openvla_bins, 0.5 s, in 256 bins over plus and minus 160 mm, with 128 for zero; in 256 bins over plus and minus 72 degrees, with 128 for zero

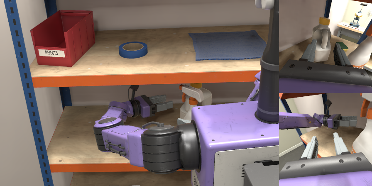R 129 117 1426, -73 -24 64, 67 -39 63, 45. L 108 34 1619, 92 -18 35, 39 42 -82, 50. Camera 1807, -6 -88 -47

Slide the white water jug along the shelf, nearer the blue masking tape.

130 156 143 128 128 128 122 130 155 143 128 128 128 135
